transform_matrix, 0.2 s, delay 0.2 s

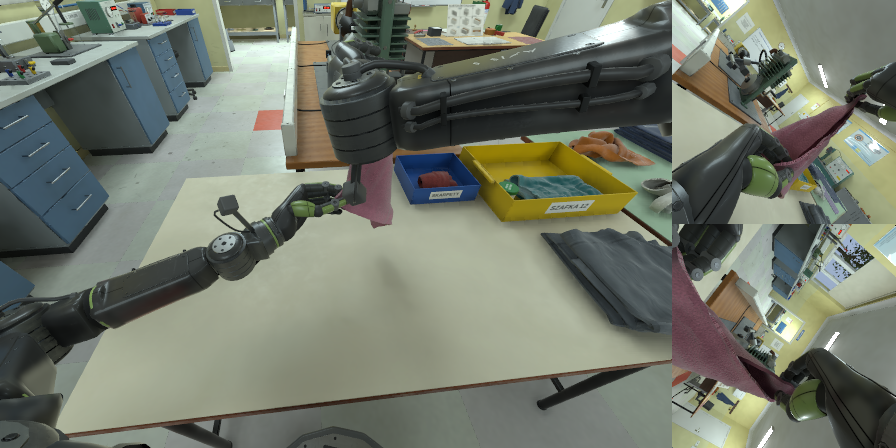R 559 24 400, 86 -51 -7, 51 86 -2, 0, tips 16 43 122, 21 58 125, 4 56 123, -12 53 122, -28 56 109. L 490 70 217, 20 -98 7, -98 -21 -8, 0, tips 16 -42 123, 21 -58 125, 4 -55 124, -12 -54 122, -28 -56 109. Base. Head 10 44. Camera 103 16 529, 71 12 -70, 17 -98 0
right matrix: -0.070 0.511 0.857 0.559 0.021 0.859 -0.511 0.024 -0.997 -0.018 -0.071 0.400; gripper: 0.000; thumb: 0.016 0.043 0.122; index: 0.021 0.058 0.125; middle: 0.004 0.056 0.123; ring: -0.012 0.053 0.122; little: -0.028 0.056 0.109
left matrix: -0.091 -0.975 0.203 0.490 0.053 -0.208 -0.977 0.070 0.994 -0.078 0.071 0.217; gripper: 0.000; thumb: 0.016 -0.042 0.123; index: 0.021 -0.058 0.125; middle: 0.004 -0.055 0.124; ring: -0.012 -0.054 0.122; little: -0.028 -0.056 0.109
base: 0.000 0.000 0.000
head: 0.174 0.768

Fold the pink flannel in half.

right matrix: -0.115 0.313 0.943 0.551 0.026 0.950 -0.312 0.008 -0.993 -0.011 -0.117 0.402; thumb: 0.017 0.055 0.117; index: 0.020 0.049 0.122
left matrix: -0.084 -0.996 0.031 0.483 0.036 -0.035 -0.999 0.077 0.996 -0.083 0.039 0.222; thumb: 0.017 -0.055 0.117; index: 0.020 -0.049 0.122; middle: 0.004 -0.054 0.123
head: 0.176 0.768
